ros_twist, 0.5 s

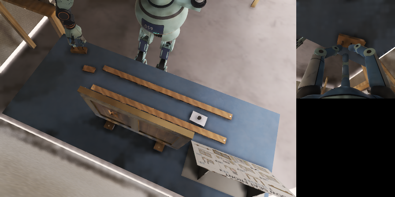R 327 -393 80, 0 -1 -100, 6 -100 1, 19, tips 0 -18 147, 15 8 147, -15 9 147. Base. Camera 874 277 1026, -36 -12 -92, -39 92 3

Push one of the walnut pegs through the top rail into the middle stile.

twist: {linear: {x: -0.008, y: 0.018, z: -0.040}, angular: {x: 0.00, y: 0.00, z: 0.00}}
gripper: {position: 0.020}
thumb: {thumb_x: 0.000, thumb_y: 0.000, thumb_z: 0.000}
index: {index_x: 0.000, index_y: 0.000, index_z: 0.000}
middle: {middle_x: 0.000, middle_y: 0.000, middle_z: 0.000}
cmd_vel: {linear: {x: 0.000, y: 0.000}, angular: {z: 0.000}}
